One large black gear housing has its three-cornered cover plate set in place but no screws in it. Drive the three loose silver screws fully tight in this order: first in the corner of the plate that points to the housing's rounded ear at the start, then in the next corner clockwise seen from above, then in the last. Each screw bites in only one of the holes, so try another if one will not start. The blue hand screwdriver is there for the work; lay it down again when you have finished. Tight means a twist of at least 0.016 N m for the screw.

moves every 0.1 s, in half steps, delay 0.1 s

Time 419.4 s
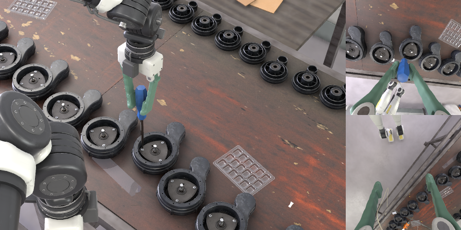C550 R468708354500600500489500599124e462626282 L489763479498599486580493440023e424650471

L500508502e500506502
Le500502500
L500504500500498500500
hold
hold
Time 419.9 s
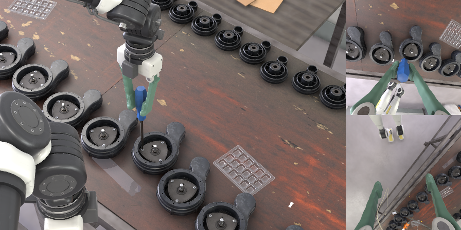C550 R468708354500600500489500599124e462626282 L489764479499599486580493441023e424651471

L500508500500510498500
L500512500500526496500
L500512502500552492500
L500512506499580490500
L502510506499592488500
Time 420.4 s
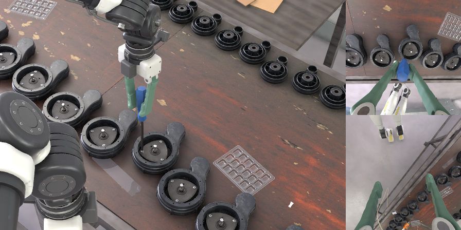C550 R468708354500600500489500599124e462626282 L489764479499599486566490425023e425650471

L502510504499594488500
L502508504499594488500
L504506504499594488500
L506506502499594488500
L504506500501592488500
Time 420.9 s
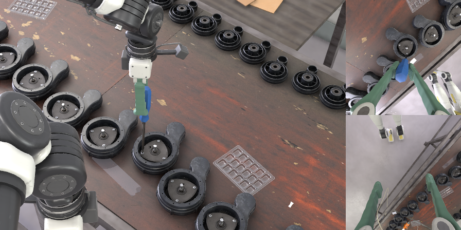C550 R468708354500600500489500599124e462626282 L490765481499599486483486402023e429646466

L502504500501576490500e508496492
L502504500500558492500e498508506
L502504500498550494500
L500504498500544496500e506506500
L500504498500528498500
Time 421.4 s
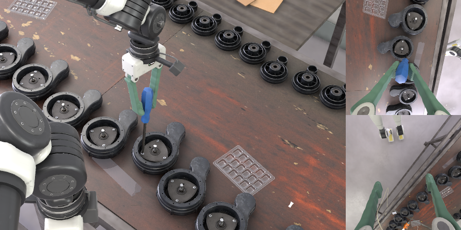C550 R468708355500600500489500599124e462626282 L492765481499599486423491437023e430645464

hold
hold
hold
L498498498
L498492498
L500488500
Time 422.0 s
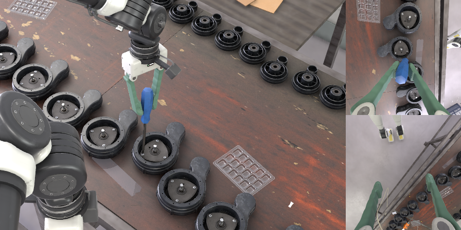C550 R468708355500600500489500599124e462626282 L492765481499599486418491443023e430645464

L498488500500494502500
L488492501500454504500
L478496499500414508500
L474500495501398510500
L476500493501396512500
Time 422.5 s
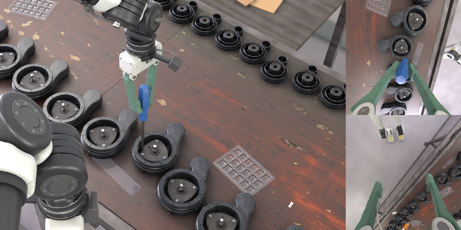C550 R469708354500600500489500599124e462626282 L489763480501599486450489414023e423645469

L479498489499398512500
L483498485497402510500e460520532
L485498483497404510500e464524530
L487498483497404510500
L491498482497412510500
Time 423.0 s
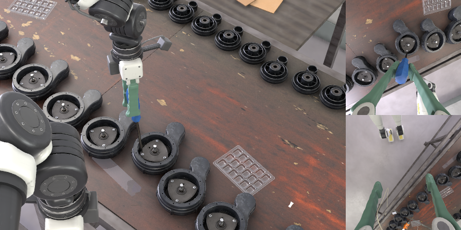C550 R469708354500600500489500599124e462626282 L484763477504599487534486407023e415649476

L495498488496446506500
hold
L500500500500498500500
hold
hold
